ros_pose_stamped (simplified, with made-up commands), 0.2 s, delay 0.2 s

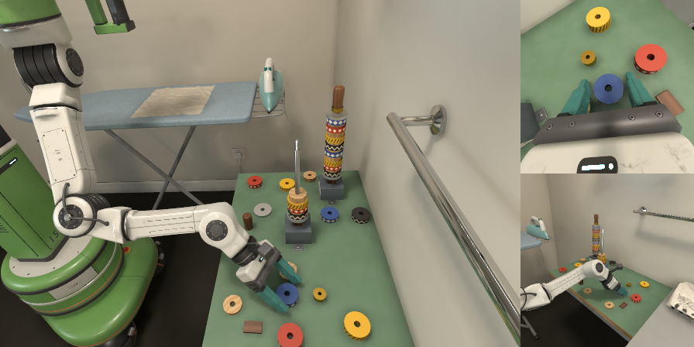R 889 -329 23, 65 -30 -70, -42 -91 0, 65. Base. Camera 904 -669 640, -11 78 -62, 99 7 -9
pose: {position: {x: 0.8890, y: -0.3294, z: 0.0227}, orientation: {x: 0.900, y: -0.196, z: 0.381, w: 0.083}}
gripper: {position: 0.0647}
base: {forward: 0.0000, left: 0.0000, turn_left: 0.000}

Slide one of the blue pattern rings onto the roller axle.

pose: {position: {x: 0.8884, y: -0.3293, z: 0.0204}, orientation: {x: 0.899, y: -0.196, z: 0.382, w: 0.083}}
gripper: {position: 0.0265}
